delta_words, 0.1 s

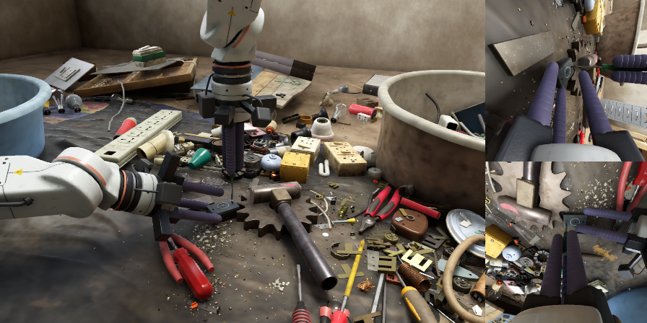R -14 282 587, 1 100 1, -18 1 -98, 10. L -51 356 564, 76 44 47, 37 -90 23, 40. Camera 388, 1 42 91, 100 -2 0

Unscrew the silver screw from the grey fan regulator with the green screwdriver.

R down 1 near 1 tipnear 1 ccw 24 tipleft 1 close 8 L down 5 away 1 tipaway 0 close 12
